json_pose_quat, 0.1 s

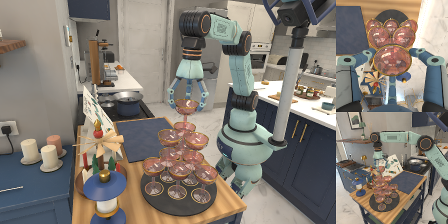R 483 251 357, 1 1 -100, 50 86 1, 83, tips 0 -48 147, 43 26 147, -43 26 147. Base. Camera 792 816 585, -36 -85 -38, -93 37 6
{"arm": {"position": [0.483, 0.251, 0.357], "rotation": [0.002, 0.260, 0.966, 0.003], "gripper": 0.083, "thumb": [0.000, -0.048, 0.147], "index": [0.043, 0.026, 0.147], "middle": [-0.043, 0.026, 0.147]}, "base": [0.000, 0.000, 0.000]}

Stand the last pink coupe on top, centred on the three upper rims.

{"arm": {"position": [0.483, 0.251, 0.358], "gripper": 0.106, "thumb": [0.000, -0.061, 0.147], "index": [0.053, 0.031, 0.147], "middle": [-0.053, 0.031, 0.147]}}
